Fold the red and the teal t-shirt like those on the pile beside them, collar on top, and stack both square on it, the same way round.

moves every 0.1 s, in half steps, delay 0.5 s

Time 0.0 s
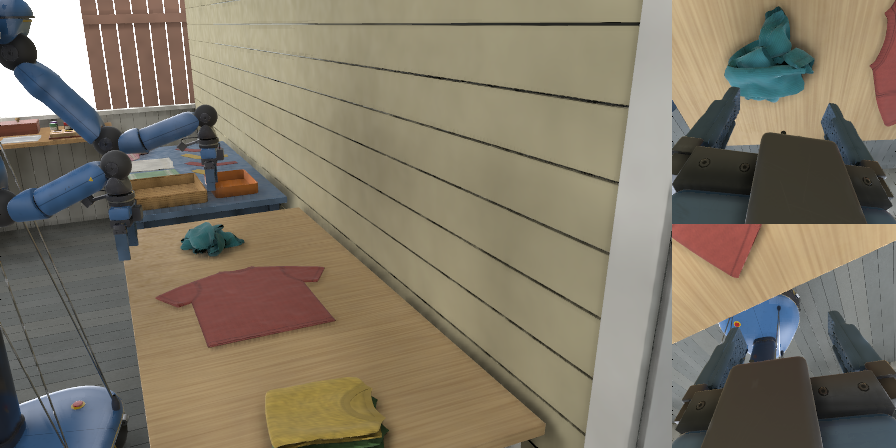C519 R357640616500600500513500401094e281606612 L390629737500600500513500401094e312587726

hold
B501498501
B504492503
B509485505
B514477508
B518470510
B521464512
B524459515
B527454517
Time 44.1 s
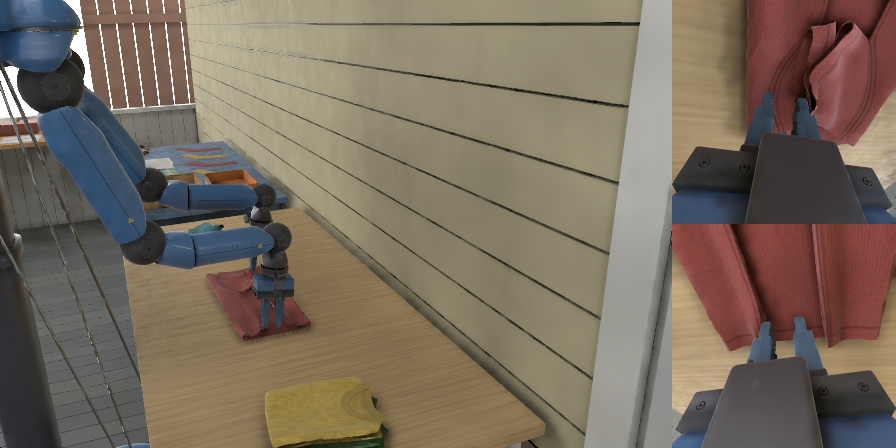C519 R451681590491599496592510538024e391609551 L433678668489599495408488462024e366603648

L502498499
hold
hold
L498498501499500498500
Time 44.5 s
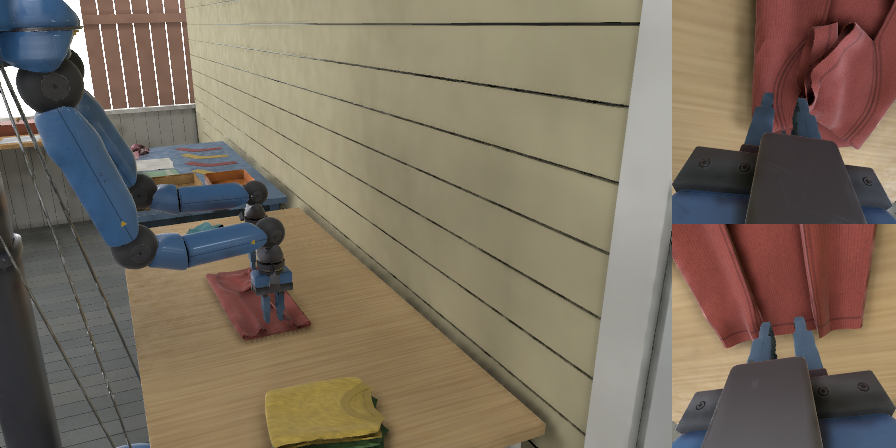C519 R452677590499600499592501538024e386610549 L434675669499600500408499462024e358607645

hold
L499500498500500500500
R497492499500504500516 L501494497500504500516
R493480498500512500500 L502484495500510500500
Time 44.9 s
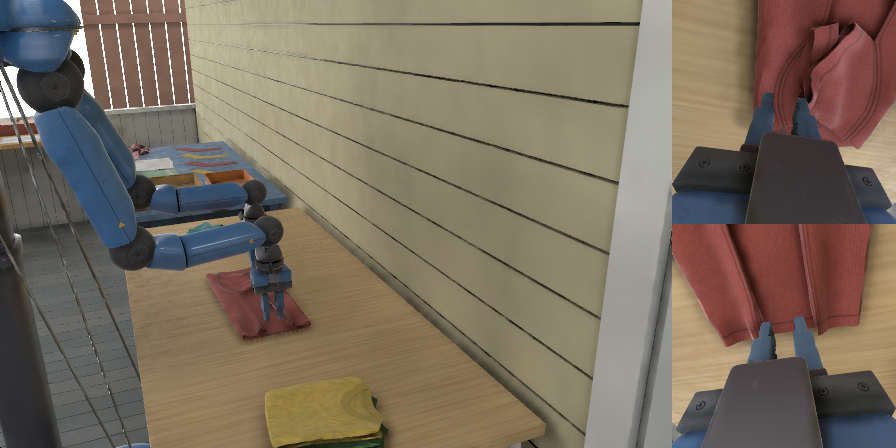C519 R453677591500600500592500538024e385611548 L434675669500600500408500462024e358607645

R489468498501520497500 L505472490500520500500
R482454498503528497500 L507460484500528500500
R479448502503534497500 L509454479500532500500
R479450506503536497500 L512454476500532500500
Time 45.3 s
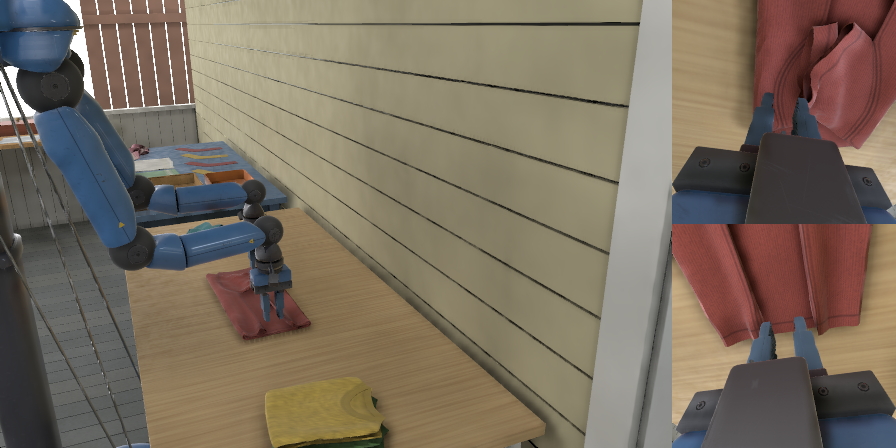C519 R452676590500600500593500537024e385611548 L434674668500600500407500463024e358607645

R480454510501536497500 L515458473500532500500
R485458512501534497500 L517462472501534502500
R489462515503534497500 L519464471501534502500
R489468517504534499500 L518470469500532500500
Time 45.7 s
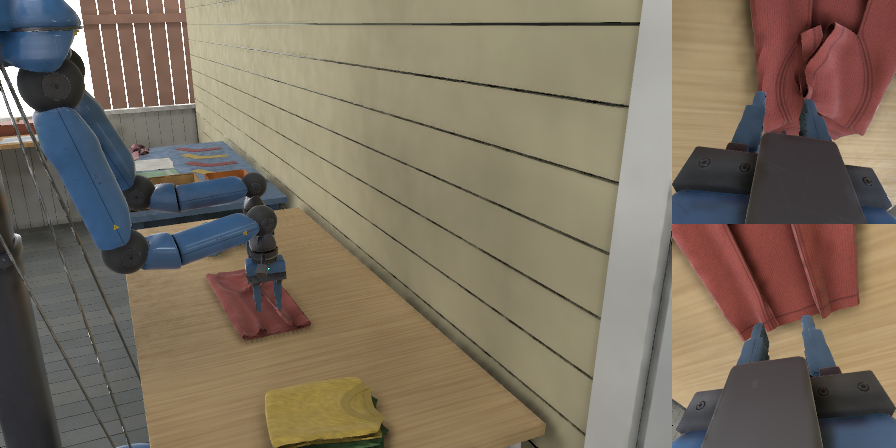C519 R449667590502600501598498517040e381612546 L436666665500600500402500482040e358607644

R490472519504534500500 L522472468500534500500
R489476521506534500500 L526474468500534500500
R490478525506534500500 L531478469500534500500
R490480530506532500500 L537480468500536500500
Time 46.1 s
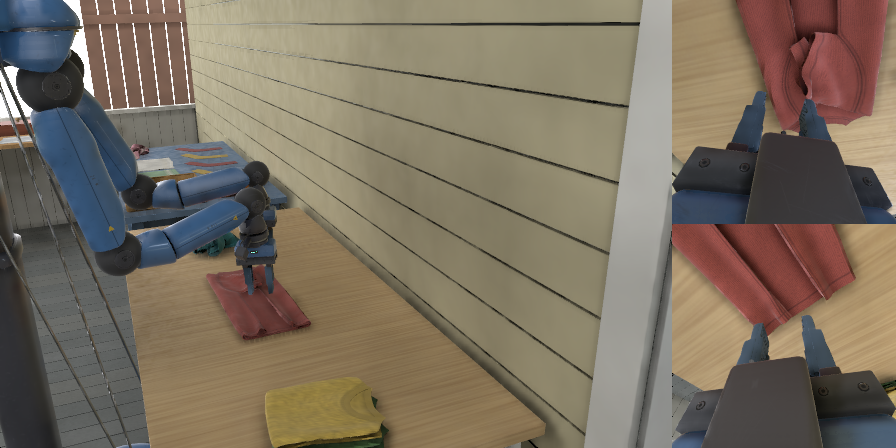C519 R445657593506600502599495490040e379612545 L439657659500600500400500508040e361606642

R490480534506532500500 L543482468498536501500
R489480537507534502500 L549482466498534501500
R490482540507534502500 L552482463499534498500
R489486543507532502500 L554484462499534498500
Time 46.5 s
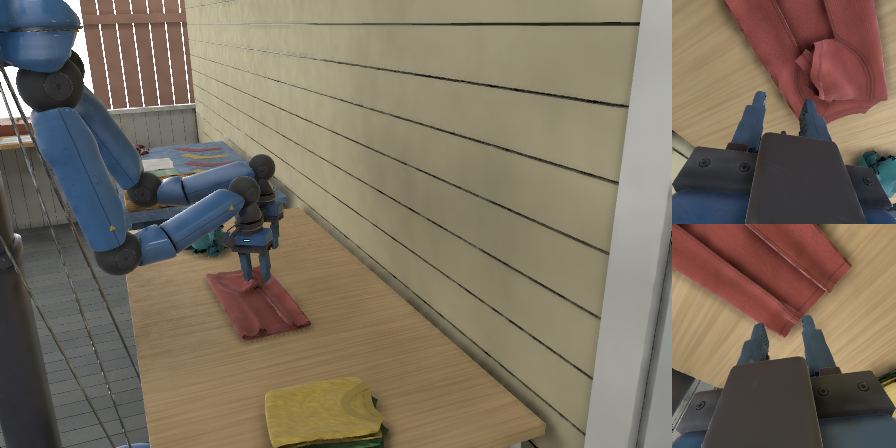C519 R443652598507600505593495464040e379612546 L445652652500600501406500533040e367604641

R490490540506528500500 L551488465500532500500
R493492531504522500500 L539492474500524500500
R496496519503514501500 L523494482499514498500
R499498509
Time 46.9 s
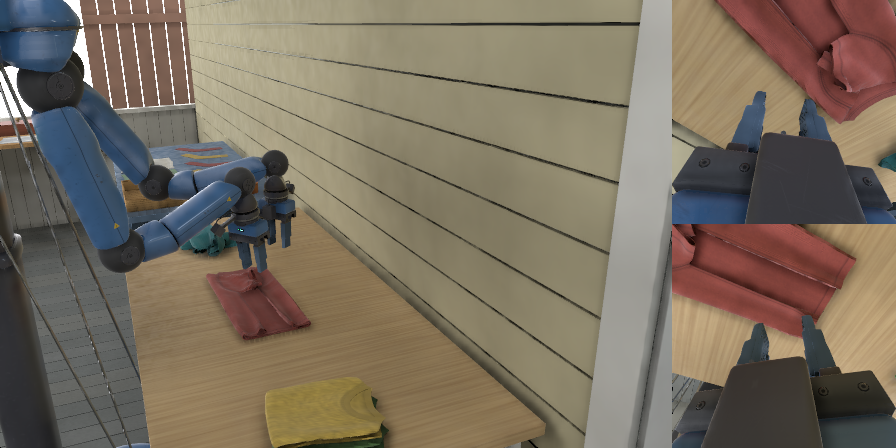C519 R441648605508599507582498443040e379612548 L454648645500600500417500555040e374599639

hold
L500500500500500500500
L500500500
hold
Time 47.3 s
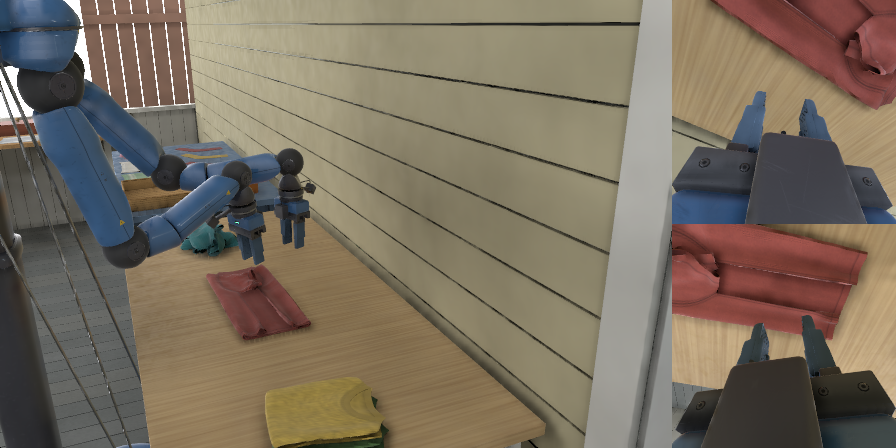C519 R439646613509599509569500428040e381611552 L465646638500600500431500572040e385591636

B500501499
B499505497
B497512495
B496519492
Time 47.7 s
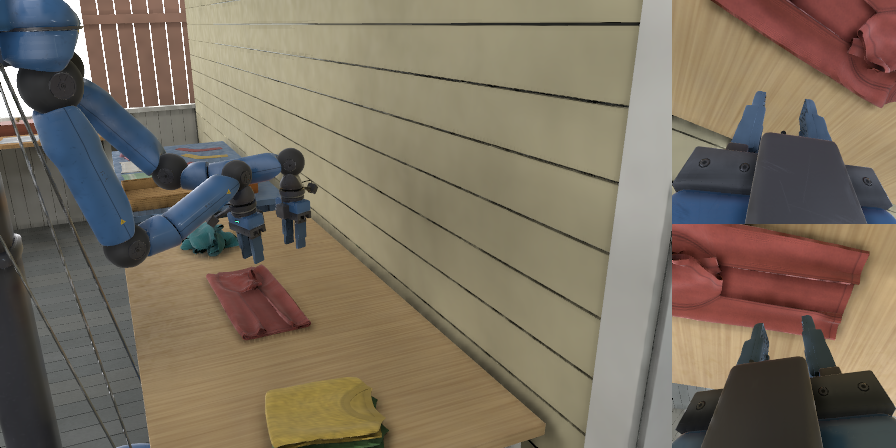C519 R439646614509599510569500427040e381611553 L465646638500600500431500573040e385591636

R495498504 B495524489
B493529486
B492534484
B492539481
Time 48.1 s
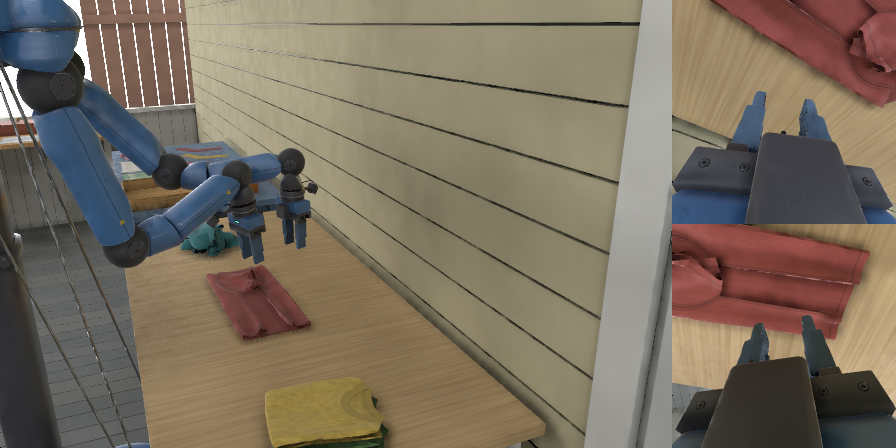C519 R439646614509599510568501427040e381611553 L465646638500600500432500573040e385591636

B491543479
B490546478
B489549477
B489552475
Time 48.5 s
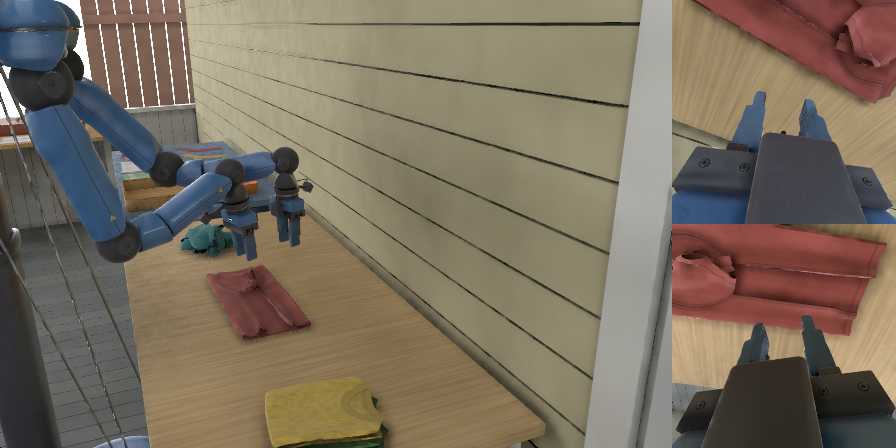C519 R433646620510599509566501425040e374611560 L460646643500600500434500575040e381591643

B489554474
B489554474
B488554474
B488555474
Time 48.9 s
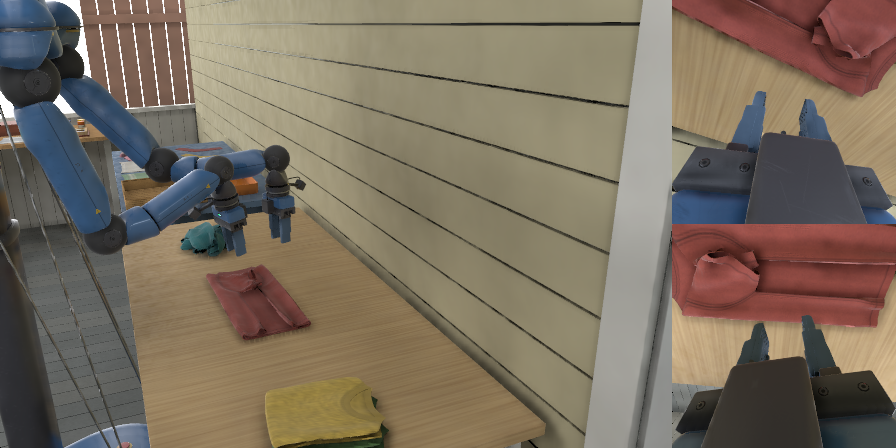C519 R424646631510599509560501420040e358611577 L452646652500600500440500580040e372591660

B489554475
B489552475
B489549476
B490547478
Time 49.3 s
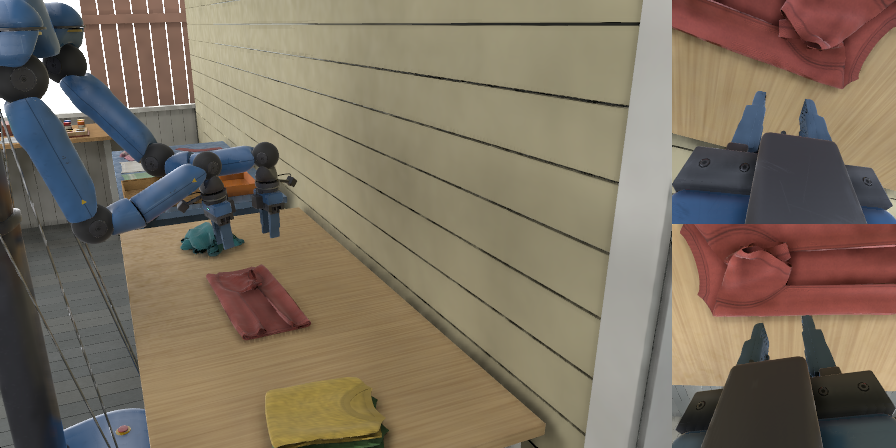C519 R414646644511599508553500415040e345611595 L444646662500600500447500585040e365591677

B491543480
B491539481
B492534483
B494530486
